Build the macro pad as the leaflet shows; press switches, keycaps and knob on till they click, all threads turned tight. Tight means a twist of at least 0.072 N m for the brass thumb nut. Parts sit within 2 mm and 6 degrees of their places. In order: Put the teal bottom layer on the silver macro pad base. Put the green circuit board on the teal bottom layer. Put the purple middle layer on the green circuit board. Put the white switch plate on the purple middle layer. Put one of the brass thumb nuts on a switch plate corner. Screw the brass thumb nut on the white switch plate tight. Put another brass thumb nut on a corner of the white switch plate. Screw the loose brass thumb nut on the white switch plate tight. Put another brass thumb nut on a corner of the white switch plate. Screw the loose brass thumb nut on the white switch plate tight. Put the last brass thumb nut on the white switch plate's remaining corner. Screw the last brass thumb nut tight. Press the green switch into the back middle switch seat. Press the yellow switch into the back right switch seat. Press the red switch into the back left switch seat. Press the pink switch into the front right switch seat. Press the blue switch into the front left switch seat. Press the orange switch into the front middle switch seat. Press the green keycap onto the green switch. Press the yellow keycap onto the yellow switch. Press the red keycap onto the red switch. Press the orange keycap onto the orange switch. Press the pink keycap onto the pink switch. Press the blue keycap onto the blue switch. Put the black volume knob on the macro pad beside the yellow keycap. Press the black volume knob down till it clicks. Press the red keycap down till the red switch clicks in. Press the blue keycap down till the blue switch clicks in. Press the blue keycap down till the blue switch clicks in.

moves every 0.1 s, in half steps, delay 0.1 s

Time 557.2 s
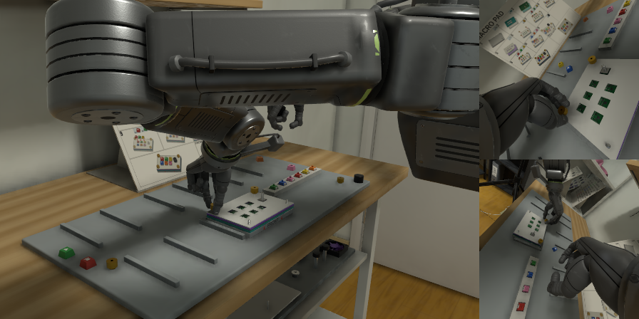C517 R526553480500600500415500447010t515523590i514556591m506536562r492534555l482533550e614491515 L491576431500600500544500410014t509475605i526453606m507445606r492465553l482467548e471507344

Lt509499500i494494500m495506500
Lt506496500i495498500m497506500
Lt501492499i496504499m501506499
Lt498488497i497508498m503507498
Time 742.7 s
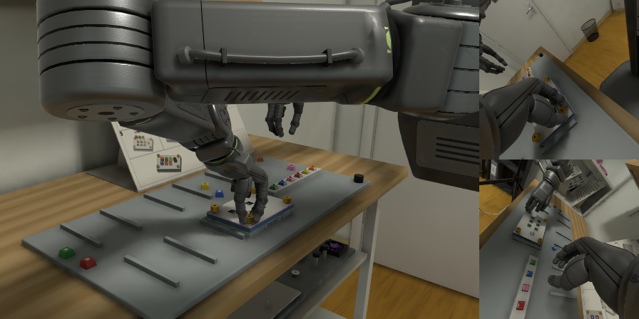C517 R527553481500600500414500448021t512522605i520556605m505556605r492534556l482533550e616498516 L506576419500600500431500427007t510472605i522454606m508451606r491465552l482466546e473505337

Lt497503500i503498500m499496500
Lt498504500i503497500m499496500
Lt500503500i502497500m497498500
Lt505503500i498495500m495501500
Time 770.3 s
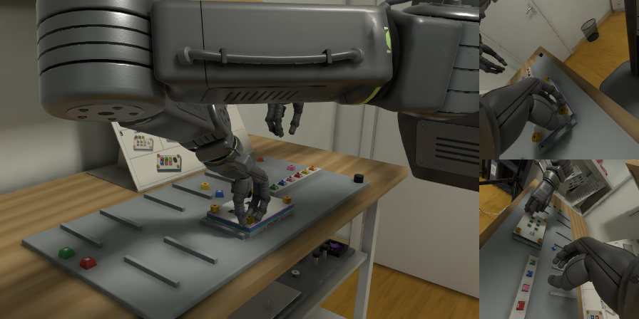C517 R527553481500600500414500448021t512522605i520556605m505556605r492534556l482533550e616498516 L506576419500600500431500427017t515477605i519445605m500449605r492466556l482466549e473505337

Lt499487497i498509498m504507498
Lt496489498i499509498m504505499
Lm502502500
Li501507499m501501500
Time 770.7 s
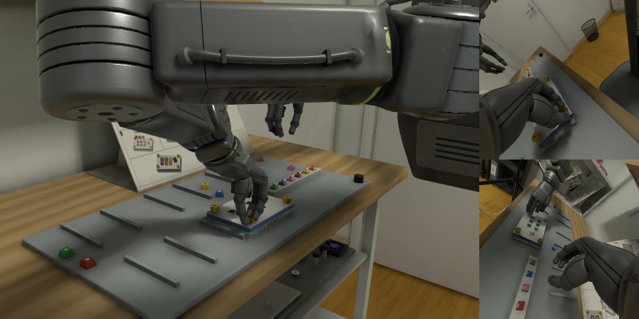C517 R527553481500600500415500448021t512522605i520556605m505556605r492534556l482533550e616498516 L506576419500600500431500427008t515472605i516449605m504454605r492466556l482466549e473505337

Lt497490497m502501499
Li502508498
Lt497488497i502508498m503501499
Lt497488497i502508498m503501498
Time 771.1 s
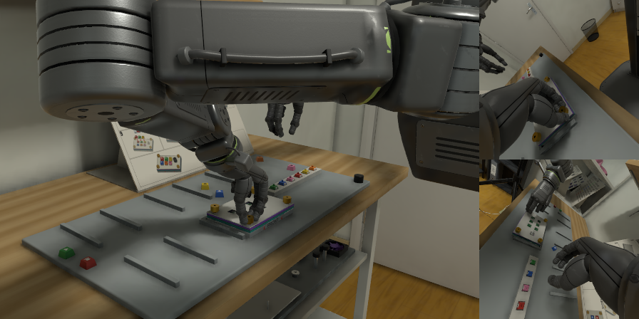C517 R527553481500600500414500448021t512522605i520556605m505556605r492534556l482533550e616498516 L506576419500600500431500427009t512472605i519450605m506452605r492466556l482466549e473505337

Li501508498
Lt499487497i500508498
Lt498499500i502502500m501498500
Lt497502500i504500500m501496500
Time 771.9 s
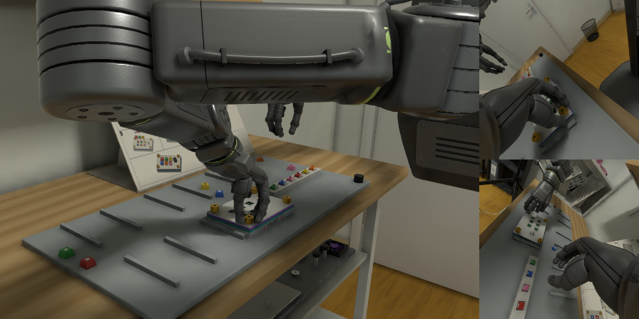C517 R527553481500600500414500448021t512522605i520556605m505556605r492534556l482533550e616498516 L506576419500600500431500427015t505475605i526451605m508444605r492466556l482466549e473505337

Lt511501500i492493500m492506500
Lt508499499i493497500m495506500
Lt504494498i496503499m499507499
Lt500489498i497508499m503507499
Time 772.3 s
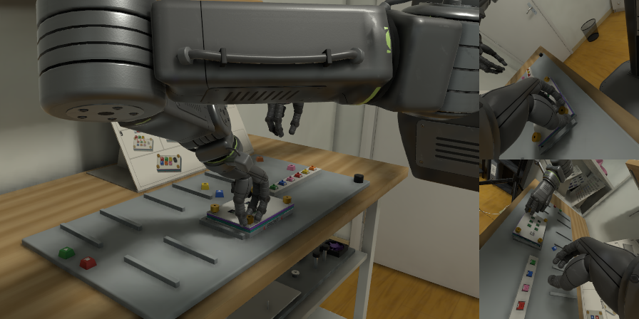C517 R527553481500600500414500448021t512522605i520556605m505556605r492534556l482533550e616498516 L506576419500600500431500427016t516476605i518445605m500450605r492466556l482466549e473505337

Lt499487497i498510498m504507498
Lt496490498m503503499
Li501507498m502501499
Lm502501499
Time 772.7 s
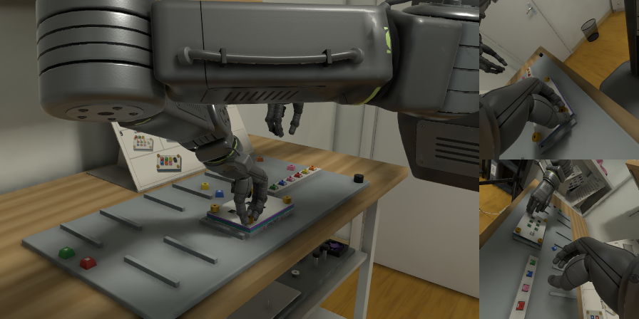C517 R527553481500600500415500448021t512522605i520556605m505556605r492534556l482533550e616498516 L506576419500600500431500427008t515472605i516449605m504454605r492466556l482466549e473505337

Lt497490497i502507498m502501499
Lt497489497i502508498m502501499
Lt497488497i502508498m503501499
Li501509498
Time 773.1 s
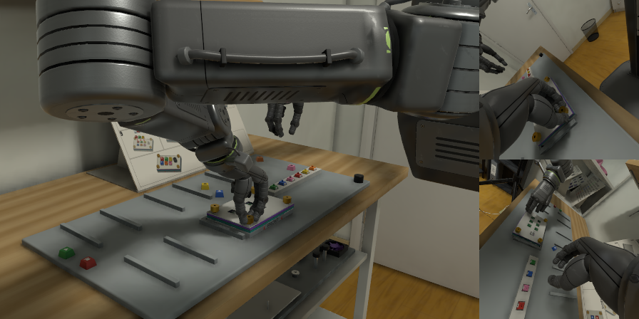C517 R527553481500600500414500448021t512522605i520556605m505556605r492534556l482533550e616498516 L506576419500600500431500427009t512472605i519451605m506451605r492466556l482466549e473505337

Lt499487497i500508498
Li499508498
Lt497500500i503501500m501497500
Lt496503500i505498500m501494500
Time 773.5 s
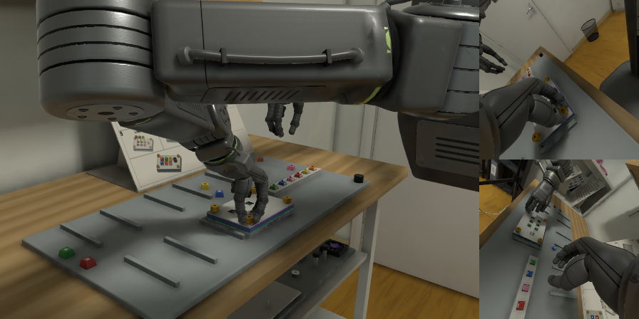C517 R527553481500600500414500448021t512522605i520556605m505556605r492534556l482533550e616498516 L506576419500600500431500427007t507471605i522454605m509450605r492466556l482466549e473505337

Lt498504500m500495500
Lt502504500i501496500m496497500
Lt507504500i496494500m493502500
Lt511502500i492493500m491505500
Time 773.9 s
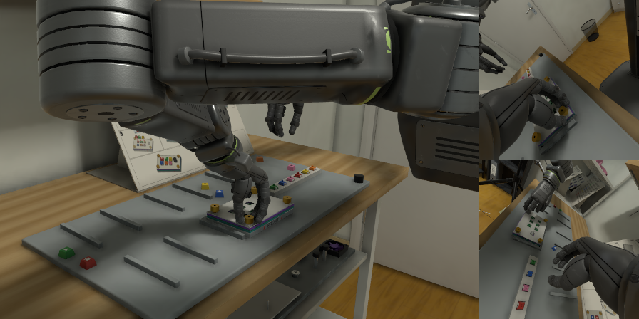C517 R527553481500600500414500448021t512522605i520556605m505556605r492534556l482533550e616498516 L506576419500600500431500427015t506475605i526451605m507444605r492466556l482466549e473505337

Lt510500500i492495500m494507500
Lt506496499i495500499m498506499
Lt501491499i497506499m502507499
Lt499487497i498509498m504507498
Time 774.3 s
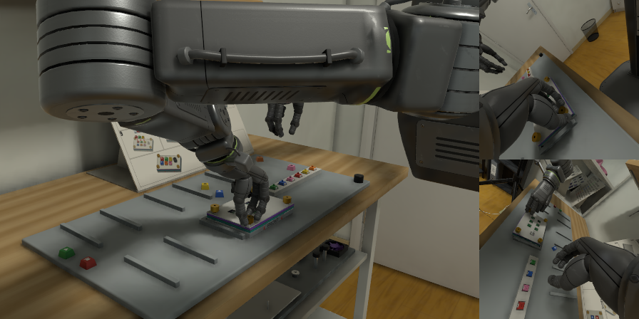C517 R527553481500600500414500448021t512522605i520556605m505556605r492534556l482533550e616498516 L506576419500600500431500427014t517475605i517446605m500451605r492466556l482466549e473505337

Lt496489498i499508499m503504499
Lm502502499
Lt496490497i501507498m501501499
Li502507498m502501499
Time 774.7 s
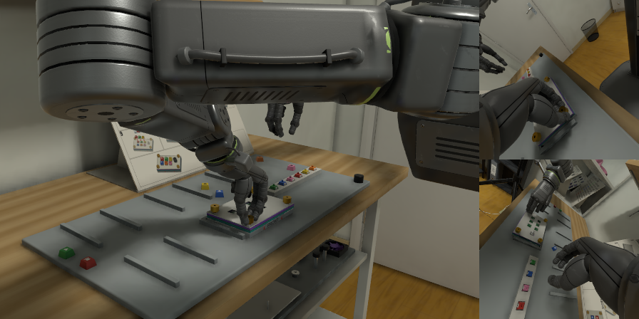C517 R527553481500600500415500448021t512522605i520556605m505556605r492534556l482533550e616498516 L506576419500600500431500427009t515472605i516449605m504454605r492466556l482466549e473505337

Lt496489497i502508498m502501499
Li502508498m503501498
Lt497488497i501508498
Li501508498m502502498
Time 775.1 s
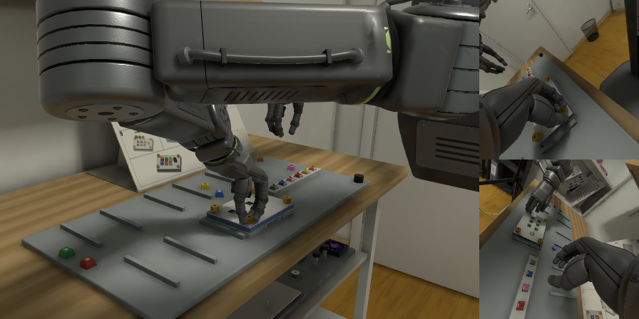C517 R527553481500600500414500448021t512522605i520556605m505556605r492534556l482533550e616498516 L506576419500600500431500427009t511472605i520451605m507451605r492466556l482466549e473505337

Lt499487497i500508498
Lt498499500i502502500m501498500
Lt497502500i504499500m501496500
Lt497504500i504497500m500495500
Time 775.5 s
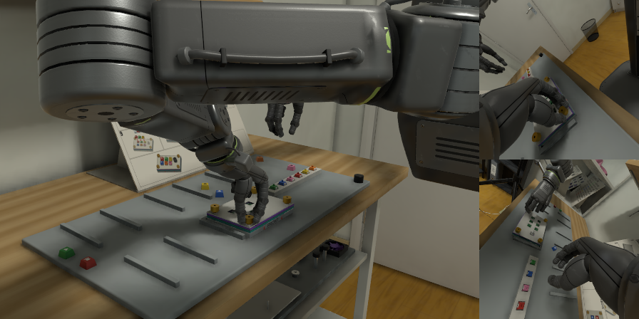C517 R527553481500600500415500448021t512522605i520556605m505556605r492534556l482533550e616498516 L506576419500600500431500427009t507472605i523454605m509448605r492466556l482466549e473505337

Lt500504500i503496500m498497500
Lt505504500i498494500m494500500
Lt510503500i494493500m491504500
Lt511501500i492494500m492506500
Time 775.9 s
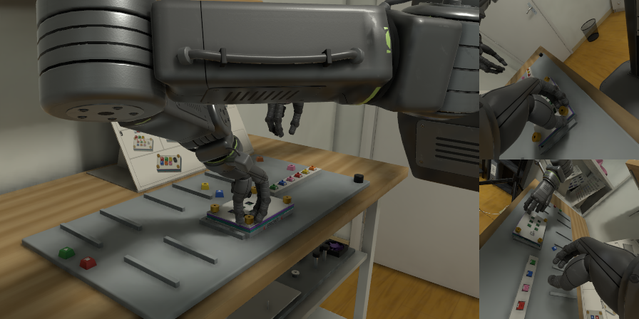C517 R527553481500600500414500448021t512522605i520556605m505556605r492534556l482533550e616498516 L506576419500600500431500427017t508476605i525449605m506445605r492466556l482466549e473505337

Lt507498500i493498500m496506500
Lt503492498i496504499m501506499
Lt500488497i498509498m503507498
Lt499487497i499509498m504507498
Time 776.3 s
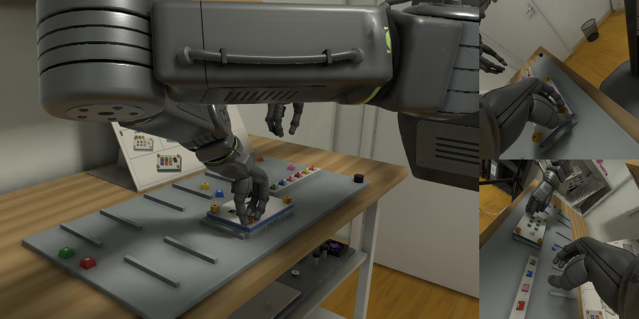C517 R527553481500600500414500448021t512522605i520556605m505556605r492534556l482533550e616498516 L506576419500600500431500427012t516474605i517447605m501452605r492466556l482466549e473505337

Lt496490498i500507499m503503500
Lm502501500
Lt496490497i501507498
Lt497489497i501507498m502501498
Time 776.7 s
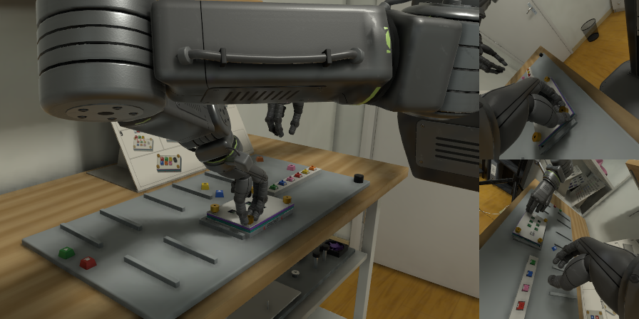C517 R527553481500600500414500448021t512522605i520556605m505556605r492534556l482533550e616498516 L506576419500600500431500427009t514473605i517450605m504453605r492466556l482466549e473505337

Lt497488497i502508498
Lt497488497i502508498m503501498
Lt497487497i501508498
Li500508498
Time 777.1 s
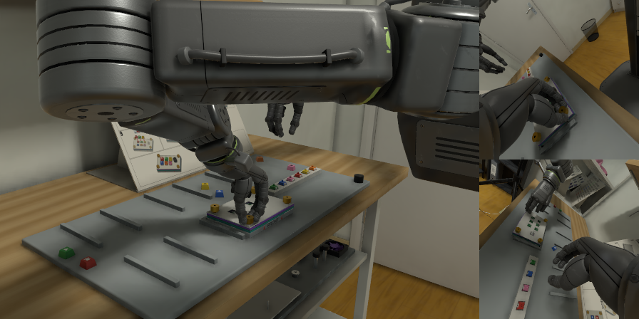C517 R527553481500600500414500448021t512522605i520556605m505556605r492534556l482533550e616498516 L506576419500600500431500427009t510472605i521452605m508450605r492466556l482466549e473505337

Lm500503499
Lt498501500i503499500m501497500
Lt497504500i504497500m501494500
Lt498505500i504496500m499495500
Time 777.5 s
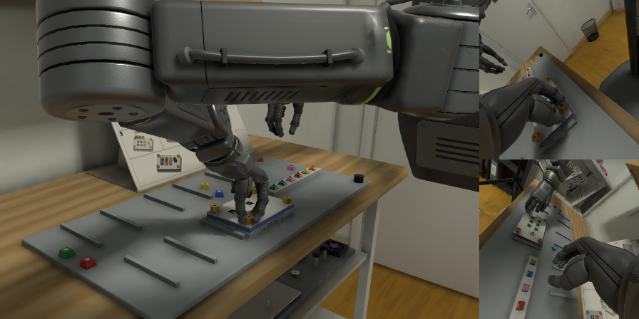C517 R527553481500600500415500448021t512522605i520556605m505556605r492534556l482533550e616498516 L506576419500600500431500427008t506472605i523454605m509448605r492466556l482466549e473505337

Lt503505500i501495500m496498500
Lt508504500i496493500m492503500
Lt511502500i492493500m491506500
Lt509499500i492496500m494506500
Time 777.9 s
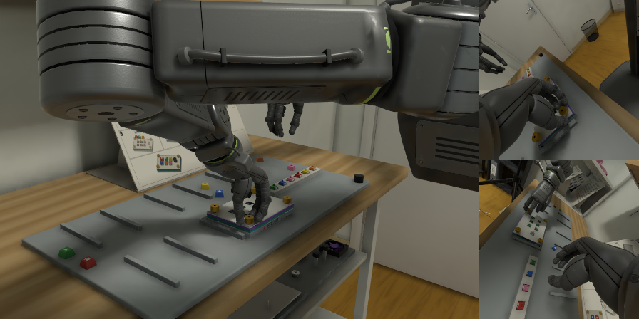C517 R527553481500600500414500448021t512522605i520556605m505556605r492534556l482533550e616498516 L506576419500600500431500427018t510477605i524448605m504446605r492466556l482466549e473505337

Lt504494499i495501500m499506499
Lt501489498i497507499m503507498
Lt499487497i498510499m504507498
Lt496490497i499508498m503504499
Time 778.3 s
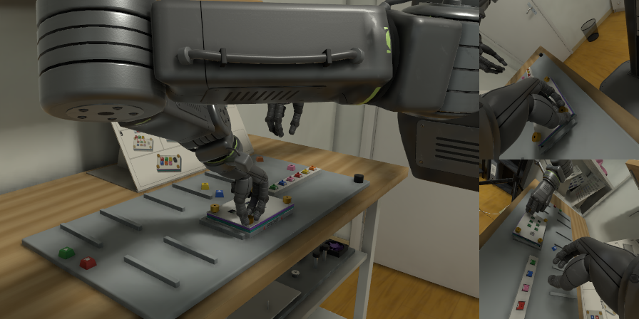C517 R527553481500600500414500448021t512522605i520556605m505556605r492534556l482533550e616498516 L506576419500600500431500427009t516473605i517449604m502454604r492466556l482466549e473505337

Lt496491498m502501500
Li502507498
Lt496490497m502500499
Lt496489497i502507499m503501499
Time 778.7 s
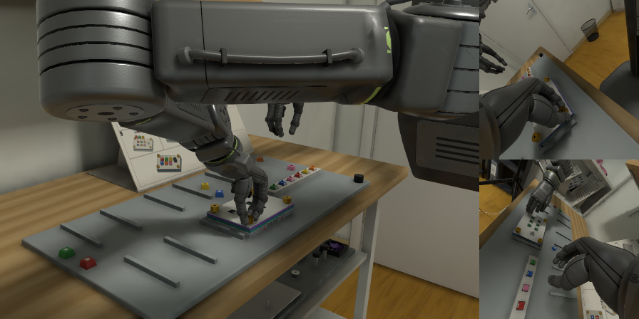C517 R527553481500600500414500448021t512522605i520556605m505556605r492534556l482533550e616498516 L506576419500600500431500427008t514473605i517450605m504453605r492466556l482466549e473505337

Lt496488497i502508499m503501499
Li501508498m503502499
Lt498488497i501508498m501502499
Lt500487497i499507498
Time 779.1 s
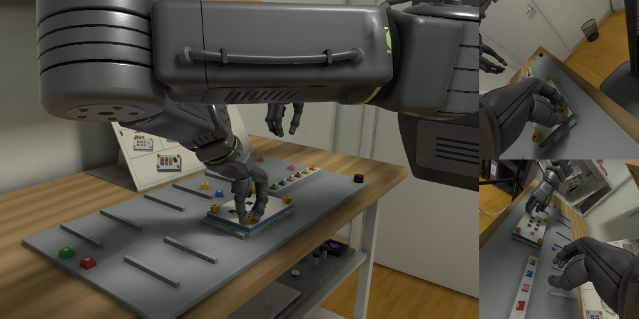C517 R527553481500600500415500448021t512522605i520556605m505556605r492534556l482533550e616498516 L506576419500600500431500427008t509472605i521453605m508450605r492466556l482466549e473505337

Lt497500500i502501500m501497500
Lt496503500i504498500m501494500
Lt497504500i504497500
Lt500504500i502496500m497497500
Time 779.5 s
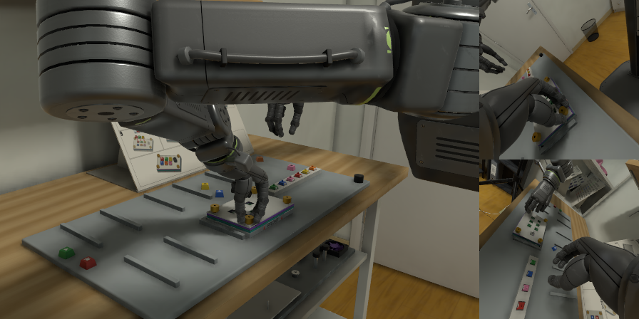C517 R527553481500600500415500448021t512522605i520556605m505556605r492534556l482533550e616498516 L506576419500600500431500427011t506473605i525453605m509446605r492466556l482466549e473505337

Lt506504500i497494500m493501500
Lt510502500i493493500m491505500
Lt511501500i492494500m493506500
Lt507497499i494499499m497506499
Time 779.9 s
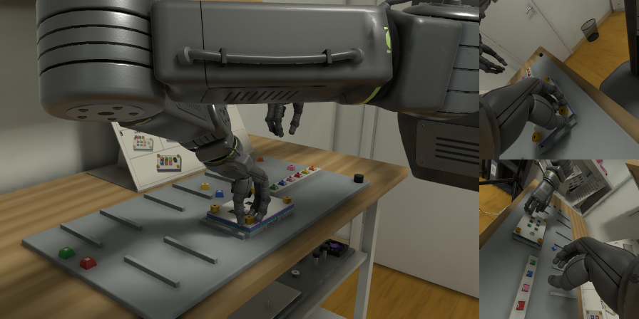C517 R527553481500600500414500448021t512522605i520556605m505556605r492534556l482533550e616498516 L506576419500600500431500427018t512477605i521446605m502447605r492466556l482466549e473505337

Lt502492498i497505499m501506499
Lt499487497i498509498m504507498
Lt496489498i499509499m504505499
hold
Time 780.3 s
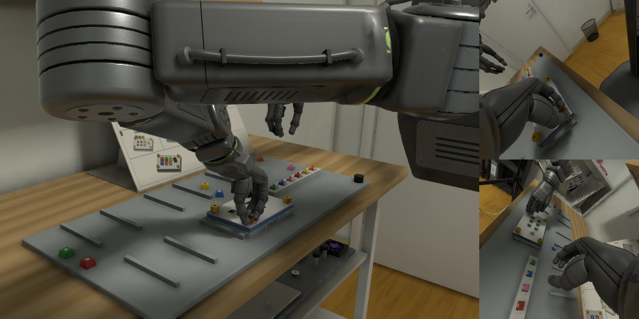C517 R527553481500600500414500448021t512522605i520556605m505556605r492534556l482533550e616498516 L506576419500600500431500427008t516472604i516449604m502454604r492466556l482466549e473505337

Lt496491498i501507499m502501500
Lt496490497i502507498m502501499
Li502507498m502501499
Lt496489497i502508498m502501499
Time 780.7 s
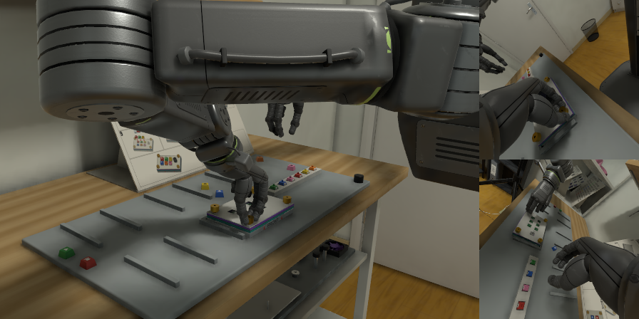C517 R527553481500600500414500448021t512522605i520556605m505556605r492534556l482533550e616498516 L506576419500600500431500427009t514472605i518450605m505453605r492466556l482466549e473505337

Lt497488497m503501498
Li501508498
Lt499488497i500508498
Lt497499500i502501500m501498500
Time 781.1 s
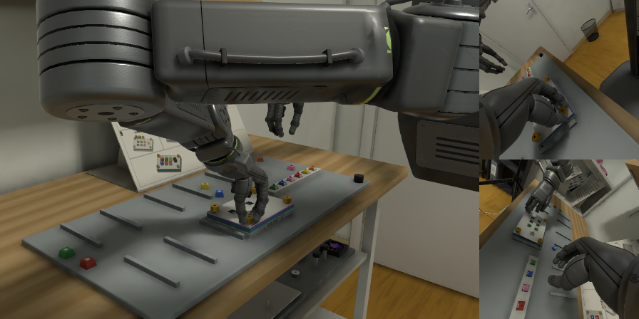C517 R527553481500600500415500448021t512522605i520556605m505556605r492534556l482533550e616498516 L506576419500600500431500427008t509472605i522453605m509450605r492466556l482466549e473505337

Lt496502500i503499500m501496500
Lt496503500i503497500m500494500
Lt499504500i503497500m499496500
Lt504504500i499495500m495499500
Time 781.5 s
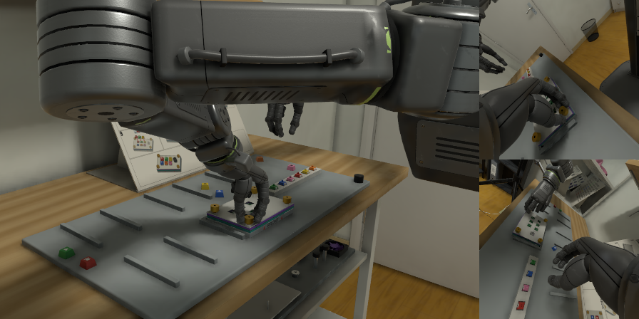C517 R527553481500600500414500448021t512522605i520556605m505556605r492534556l482533550e616498516 L506576419500600500431500427012t505473605i525452605m510445605r492466556l482466549e473505337

Lt509503500i495493500m492504500
Lt511502500i492493500m492506500
Lt508499499i493497500m495506500
Lt504494498i495503499m499506499
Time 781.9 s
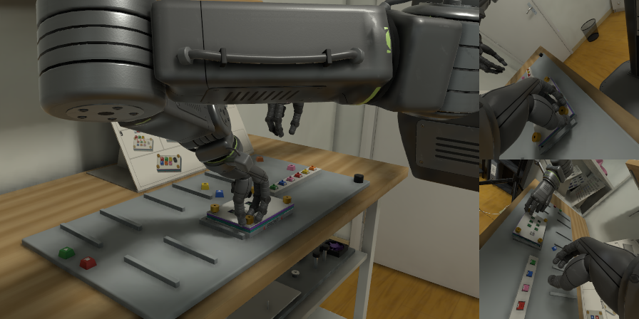C517 R527553481500600500414500448021t512522605i520556605m505556605r492534556l482533550e616498516 L506576419500600500431500427018t514477605i520445605m501448605r492466556l482466549e473505337

Lt500489498i497508499m503507499
Lt499487497i499509498m504507498
Lt496490498i500507498m503503499
Li501507498
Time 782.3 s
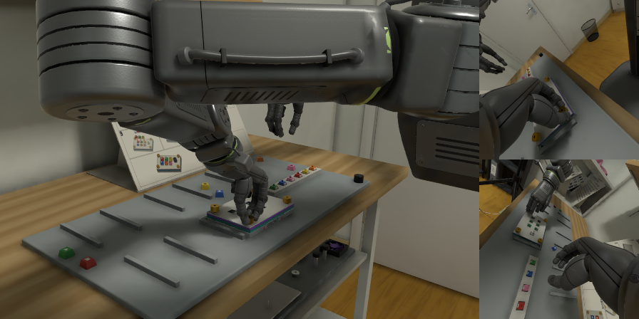C517 R527553481500600500414500448021t512522605i520556605m505556605r492534556l482533550e616498516 L506576419500600500431500427008t516472604i516449605m503454605r492466556l482466549e473505337

Lm501500499
Lt496490497i501507498m502501499
Lt496489497i502508498m503501499
Lm503501499
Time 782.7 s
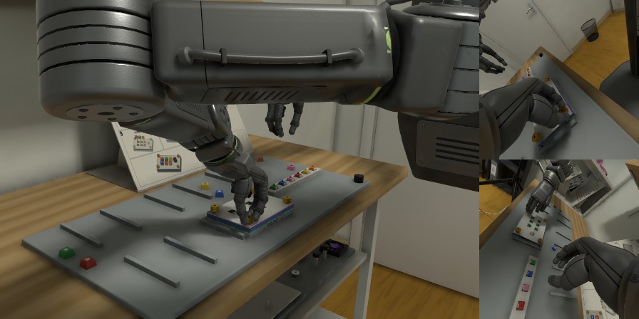C517 R527553481500600500415500448021t512522605i520556605m505556605r492534556l482533550e616498516 L506576419500600500431500427009t513472605i518450605m505452605r492466556l482466549e473505337

Lt497488497i501508498
Li500508498
hold
Lt501492498i500505499m500502498
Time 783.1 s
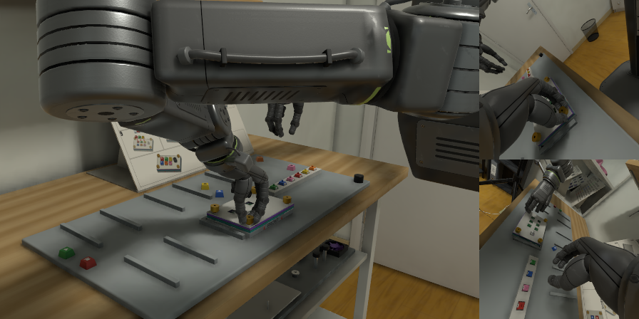C517 R527553481500600500415500448021t512522605i520556605m505556605r492534556l482533550e616498516 L506576419500600500431500427008t509472605i522453605m508450605r492466556l482466549e473505337

Lt498498500i502501500m501498500
Lt496503500i504498500m501494500
Lt496504500i503497500
Lt500504500i501496500m498497500
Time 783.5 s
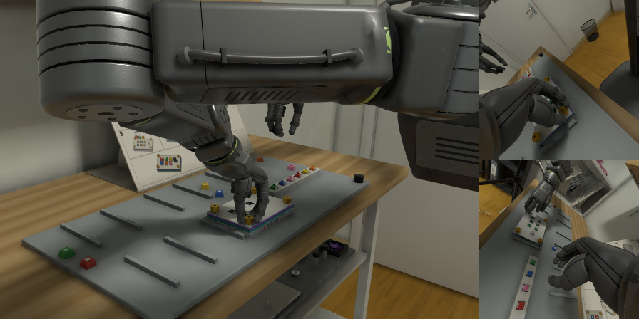C517 R527553481500600500414500448021t512522605i520556605m505556605r492534556l482533550e616498516 L506576419500600500431500427010t506473605i525453605m509446605r492466556l482466549e473505337

Lt504504500i498495500m495500500
Lt506502500i496495500m494502500
Lt499500500i500501500m501500500
Lt501500500i499498500m502499500
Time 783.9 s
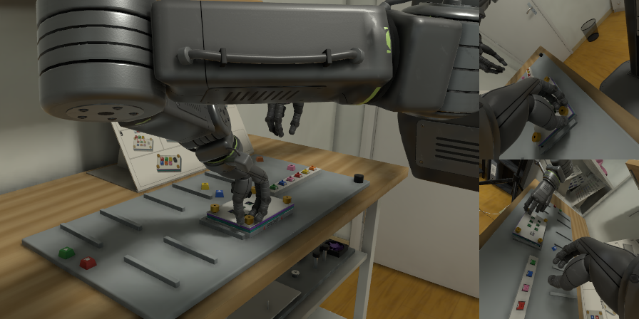C517 R527553481500600500415500448021t512522605i520556605m505556605r492534556l482533550e616498516 L506576419500600500431500427018t510477605i523448605m504445605r492466556l482466549e473505337

Lt503501499i498496500m501498500r500501500l500501500
hold
hold
Lt501495500i498504500m499505500l500500501
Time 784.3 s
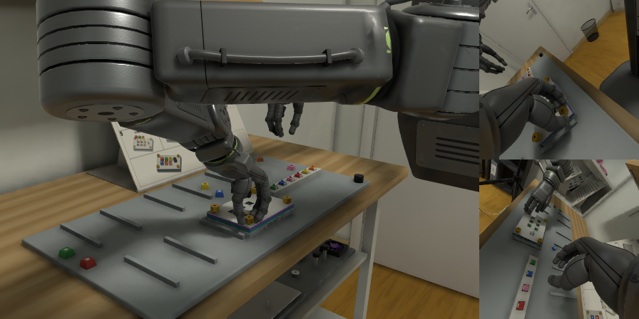C517 R527553481500600500414500448021t512522605i520556605m505556605r492534556l482533550e616498516 L506576419500600500431500427021t512477604i522444605m506444605r492466556l482467549e473505337

Lt501496500i498504500
Lt500496500i499504500m500505500
Lt500501500i499504500m500505500
Li500504500m500505500
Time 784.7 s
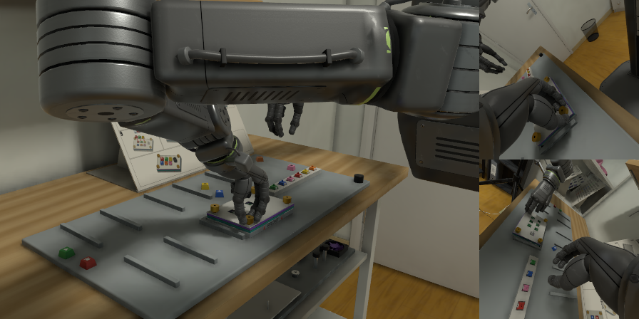C517 R527553481500600500414500448021t512522605i520556605m505556605r492534556l482533550e616498516 L506576419500600500431500427013t512474604i520448605m505449605r492467556l482467550e473505337

Li500504500m500505500
Lt500499500i500499500m500501500
Lt501494499i499501499m500502498r500500499l501500499
Lt501491498i499502499m500503498r500500497l501500498
Lt501492498
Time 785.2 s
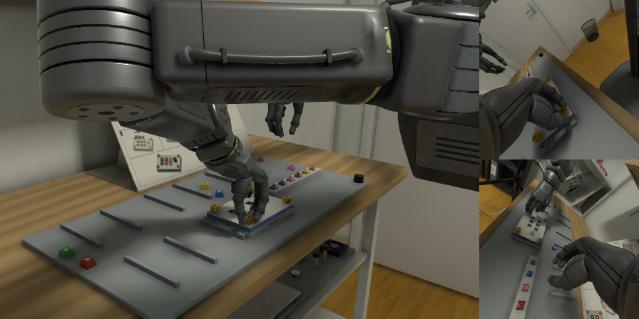C517 R527553481500600500414500448021t512522605i520556605m505556605r492534556l482533550e616498516 L506576419500600500431500427012t512475604i520450605m505451606r492467556l482467550e473505337

Li500504499m500505498l500500498
Lt500496499i500503499m500504498r500500498l500500498
Lr500500498l500500498
Lt500495499r500500498l500500498
Lm499503499r500499498l500500498
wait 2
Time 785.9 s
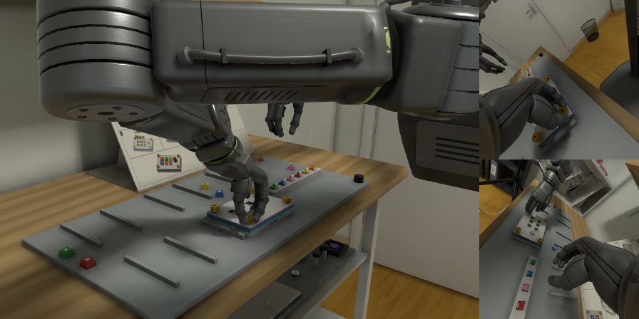C517 R527553481500600500414500448021t512522605i520556605m505556605r492534556l482533550e616498516 L506576419500600500431500427010t512474604i520451605m505451605r492466551l482467546e473505337

hold
Lr500499499l500499499
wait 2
Lt501494498i500503499r500500501l500501501
Lt500503500i502497500m497497500r500501502l500501502
Lt500505500i503496500r500501503
Lt501504500i501496500m496498500l500500502
Lt502503500i499497500m497500500r500500502
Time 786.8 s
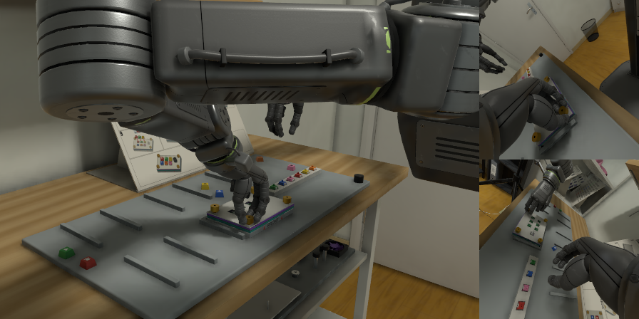C517 R527553481500600500415500448021t512522605i520556605m505556605r492534556l482533550e616498516 L506576419500600500431500427014t512476604i522449605m503450605r492466551l482467546e473505337

Lt503501500i497498500m498502500r500500502l501500502
Lt503499500
Lt502496500i498502500m501503500
Lt500490499i498506499m503505499r500500501
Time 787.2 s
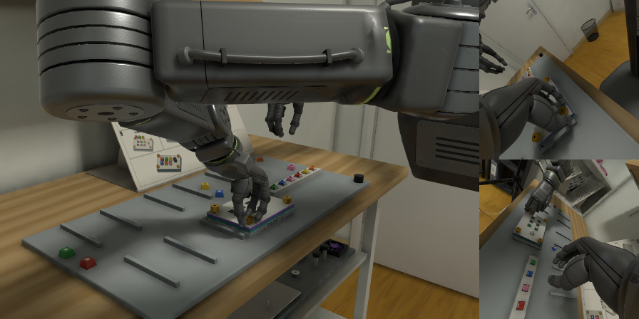C517 R527553481500600500414500448021t512522605i520556605m505556605r492534556l482533550e616498516 L506576419500600500431500427018t515478604i520446605m500451605r492466554l482467548e473505337

Lt499487497i498509498m504507498l500500501
Lt497490498i498509498m503504499
Lt497491498r500500501
Li500507498m501501499
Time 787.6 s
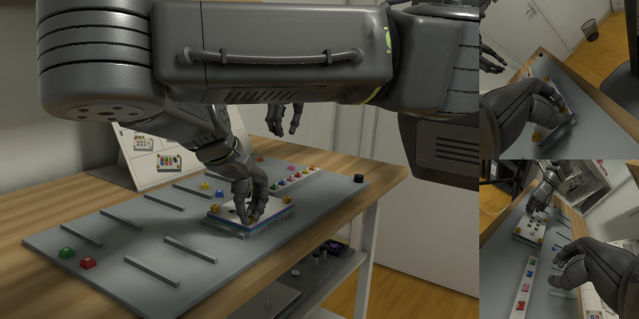C517 R527553481500600500415500448021t512522605i520556605m505556605r492534556l482533550e616498516 L506576419500600500431500427008t516472604i518450604m503455605r492466554l482467549e473505337

Lt497491497i501507498m502501499
Lt497490497i501507498
Lt497490497i501508498m502501499
Lt497489497m502502498
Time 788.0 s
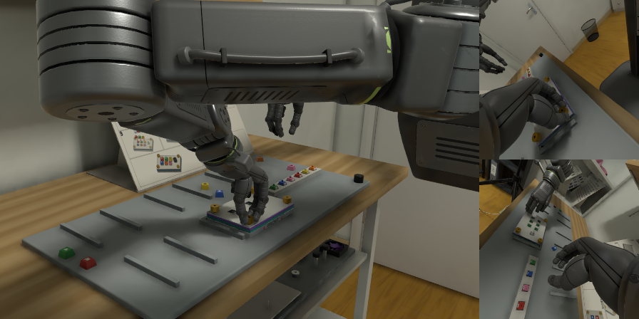C517 R527553481500600500414500448021t512522605i520556605m505556605r492534556l482533550e616498516 L506576419500600500431500427008t513472604i519451605m505453605r492466555l482467549e473505337

Li500508498m502502498
Li499508498
Lt497501500i502501500m501498500
Lt497504500i504499500m500496500
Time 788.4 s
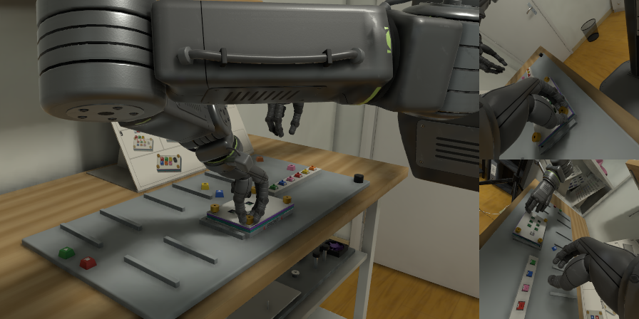C517 R527553481500600500415500448021t512522605i520556605m505556605r492534556l482533550e616498516 L506576419500600500431500427007t509472604i522454605m508450605r492466555l482467549e473505337

Lt497505500i504497500m499495500
Lt500504500i503496500m497497500
Lt504503500i499495500m495500500
Lt508502500i495494500m493504500
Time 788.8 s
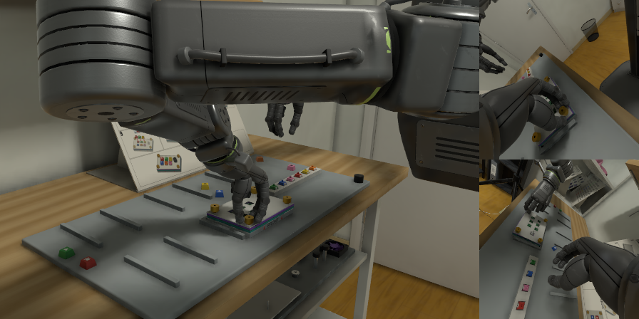C517 R527553481500600500414500448021t512522605i520556605m505556605r492534556l482533550e616498516 L506576419500600500431500427015t506476604i526452605m507446605r492466555l482467549e473505337

Lt509501500i493495500m494505500
Lt506498500i495498500m497505500
Lt502493499i496504499m501506499
Lt500488497i497508498m503507498
